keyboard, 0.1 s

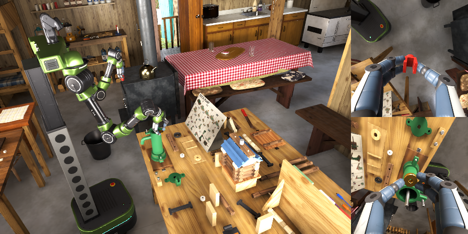R -150 893 1255, 0 99 12, -71 8 -70, 21, tips 0 -18 145, 12 22 146, -12 17 147. L -523 819 2003, -1 100 1, 17 -1 99, 18, tips 0 18 144, 12 -17 145, -12 -17 145. Base. Camera 1190, -4 54 84, 100 7 0

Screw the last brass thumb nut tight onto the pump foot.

R> f9 s1 q1 x15 L> x15
